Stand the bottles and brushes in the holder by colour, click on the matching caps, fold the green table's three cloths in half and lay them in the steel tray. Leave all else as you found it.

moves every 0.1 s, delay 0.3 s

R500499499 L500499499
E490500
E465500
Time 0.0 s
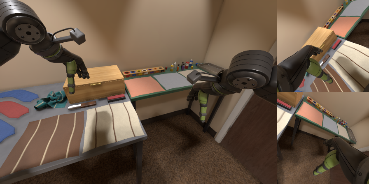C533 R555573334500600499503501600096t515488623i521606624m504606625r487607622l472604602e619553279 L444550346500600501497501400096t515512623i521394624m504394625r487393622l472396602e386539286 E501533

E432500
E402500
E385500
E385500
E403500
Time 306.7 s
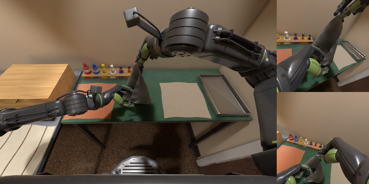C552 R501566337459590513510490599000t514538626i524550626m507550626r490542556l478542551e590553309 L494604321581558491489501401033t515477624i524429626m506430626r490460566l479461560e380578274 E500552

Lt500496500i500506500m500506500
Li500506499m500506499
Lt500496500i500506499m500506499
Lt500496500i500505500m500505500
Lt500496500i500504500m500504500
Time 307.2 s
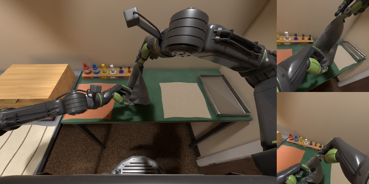C552 R501566337459590513510490599000t514538626i524550626m507550626r490542556l478542551e590553309 L493604322581558491489501401016t515470624i524439626m506439626r490460566l479461560e380578274 E500552

Lt500496500i500504500m500505500
Lt500496500i500505500m500505500
Lt500496500i500505500m500505500
Lt500495500i500505499m500505500
Lt500495500i500505499
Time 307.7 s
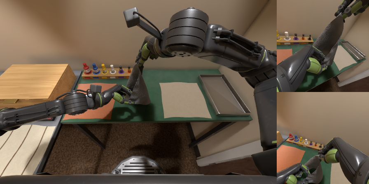C552 R501566337459590513510490599000t514538626i524550626m507550626r490542556l478542551e590553309 L493604322581558491489501401003t515465624i524446625m506447625r490460566l479461560e380578274 E500552

Lt500494500
Lt500495499i499501500
Lt500491497i498504499m499505497r500500499l500500499
Lt501487495i497507498m499507496r500500497l501500497
Lt501485495i497508497m499508496
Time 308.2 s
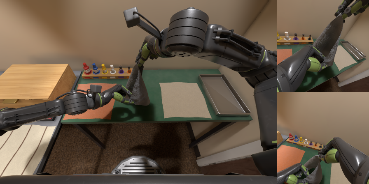C552 R501566337459590513510490599000t514538626i524550626m507550626r490542556l478542551e590553309 L493604322581558491489501401000t515462626i525450626m507451627r490460566l479461560e380578274 E500552

Lr500500497l501499497
Lr500500497l501500497
Lr500500497
Lr500500497l500500498
Lr500500497l500500498
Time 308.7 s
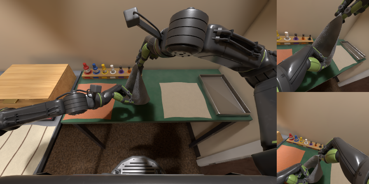C552 R501567337459590513510490599000t514538626i524550626m507550626r490542556l478542551e590553309 L493604322581558491489501401000t515462625i524451625m506452626r490460563l479460557e380578274 E500552

Ll500500498
Lr500499497l500499498
L500499500
L497498501501500502500l500499499
L493496502502501505500r499499499l500499499
L489495504503503507500
L486494506504504509500r499499499l500499499
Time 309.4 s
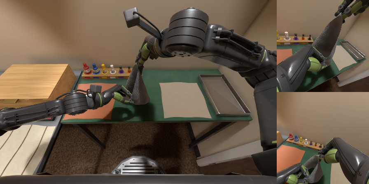C552 R501567337459590513510490599000t514538626i524550626m507550626r490542556l478542551e590553309 L493604322581558491489501401000t515462625i524451625m506452626r491459557l479460552e380578274 E500552

L484494507504504509500r500498499
L485493506504504509500
L486492507504503509500t502485495
L486491508504503508500
L486491508503503507500
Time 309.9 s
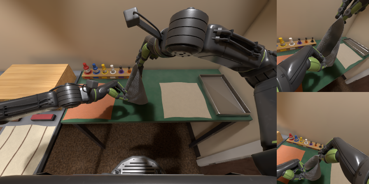C552 R501566337459590513510490599000t514538626i524550626m507550626r490542556l478542551e590553309 L486603325572569491484504401000t514461625i524451625m506452626r490458556l478458551e377570274 E500552

L486490507503503507500
L487490507503503507500
L487491508503503507500
L487490508504503507500
L488488508503503507500e499489500
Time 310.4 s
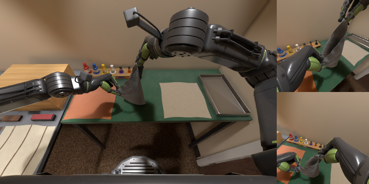C552 R501567337459590513510490599000t514538626i524550626m507550626r490542556l478542551e590553309 L477599330561579492477508403000t514461625i524451625m506452626r490457556l478458551e375562273 E500552

L490486508503502506500e501489502
L491487508503502506500e499491501
Re500498500 L490487509503503507500
L490486509503503507500
L490486508503502506500
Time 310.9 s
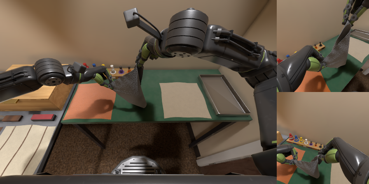C552 R501567337459590513510490599000t514538626i524550626m507550626r490542556l478542551e590553309 L470594335550587494471511405000t514461625i524451625m506452626r490457556l478458551e374557272 E500552

L491487508503502506500
L492485509503503507500
L494484508503503507500
L495483508503502507500
L495483508503503507500
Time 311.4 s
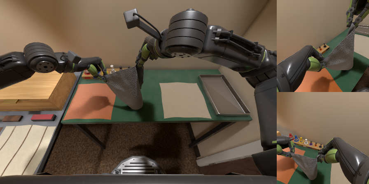C552 R501567337459590513510490599000t514538626i524550626m507550626r490542556l478542551e590553308 L463587340539592497465512407000t514461625i524451625m506452626r490457556l478458551e374553273 E500552

L495483509503503507500
L495483509503503507500
L496483508504503507500
L497483508504503508500
L498482507504503508500
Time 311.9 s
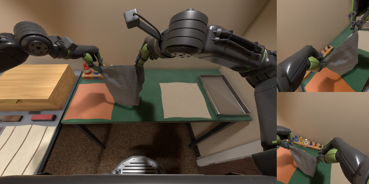C552 R501567337459590513510490599000t514538626i524550626m507550626r490542556l478542551e590553308 L459579345526597501459512410000t514461625i524451625m506452626r490457556l478458551e377549277 E500552

L499482507504503508500
L499484507504503508500
L499486506503503507500
L500490504502502505500
L500493502502501504500
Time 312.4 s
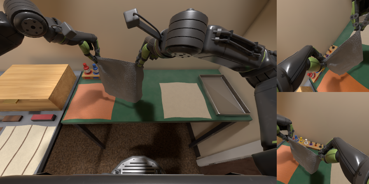C552 R501567337459590513510490599000t514538626i524550626m507550626r490542556l478542551e590553308 L456570350512599507452512413000t514461625i524451625m506452626r490457556l478458551e380545281 E500552

L500495500
hold
L501499499
hold
hold
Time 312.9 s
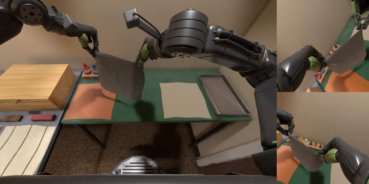C552 R501567337459590513510490599000t514538626i524550626m507550626r490542556l478542551e590553308 L455565353503599510448510415000t514461625i524451625m506452626r490457556l478458551e382542284 E500552

hold
hold
hold
hold
hold
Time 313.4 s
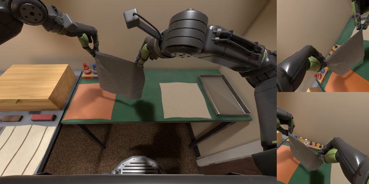C552 R501567337459590513510490599000t514538626i524550626m507550626r490542556l478542551e590553308 L456565353503599510448511415000t514461625i524451625m506452626r490457556l478458551e382542284 E500552

hold
hold
hold
hold
hold
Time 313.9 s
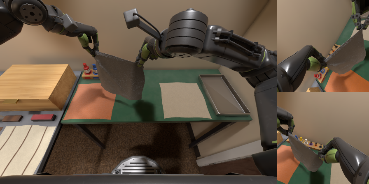C552 R501567337459590513510490599000t514538626i524550626m507550626r490542556l478542551e590553308 L456565353503599510448511415000t514461625i524451625m506452626r490457556l478458551e382542284 E500552

hold
hold
B500500498
B501500492
B502501483
B503501473
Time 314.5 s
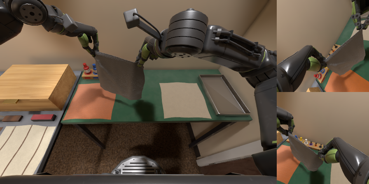C552 R501567337459590513510490599000t514538626i524550626m507550626r490542556l478542551e590553308 L456565353503599510448511415000t514461625i524451625m506452626r490457556l478458551e382542284 E500552

B504501465
B505501457
B506501449
B507501443
B508501437
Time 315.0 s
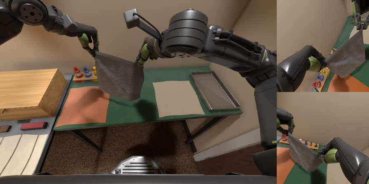C552 R501567337459590513510490599000t514538626i524550626m507550626r490542556l478542551e589553310 L456565353503599510448511415000t514461625i524451625m506452626r490457556l478458551e381542282 E500552

B508501431
B508502427
B509502424
B509502422
B509501420
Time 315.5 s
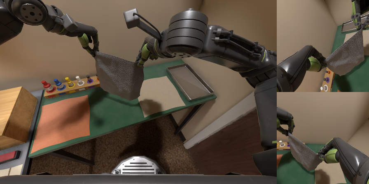C552 R501567337459590513510490599000t514538626i524550626m507550626r490542556l478542551e588553310 L456565353503599510448510415000t514461625i524451625m506452626r490457556l478458551e381542280 E500552

B509501420
B509502421
B509502424
B509501427
B508501431
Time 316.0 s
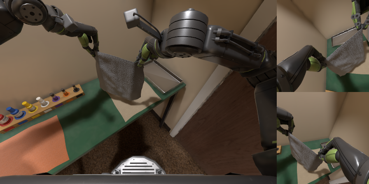C552 R501567337459590513510490599000t514538626i524550626m507550626r490542556l478542551e588553310 L456565353503599510448510415000t514461625i524451625m506452626r490457556l478458551e381542280 E500552

B508502435
B507502441
B506501447
B505501455
B504501464
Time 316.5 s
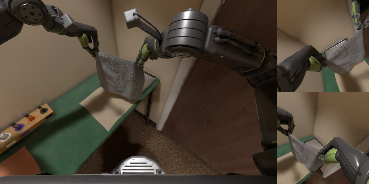C552 R501567337459590513510490599000t514538626i524550626m507550626r490542556l478542551e588553310 L455565353503599510448510415000t514461625i524451625m506452626r490457556l478458551e381542281 E500552

B503501471
B502500480
B502500489
hold
hold
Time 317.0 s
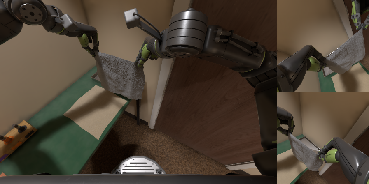C552 R501567337459590513510490599000t514538626i524550626m507550626r490542556l478542551e589552309 L456565353503599510448510415000t514461625i524451625m506452626r490457556l478458551e382542283 E500552

hold
hold
hold
hold
hold
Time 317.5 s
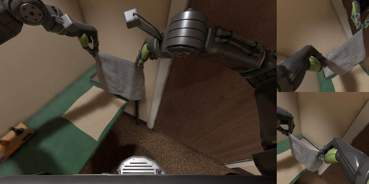C552 R501567337459590513510490599000t514538626i524550626m507550626r490542556l478542551e590553308 L456565353503599510448511415000t514461625i524451625m506452626r490457556l478458551e382542284 E500552

hold
hold
hold
hold
hold
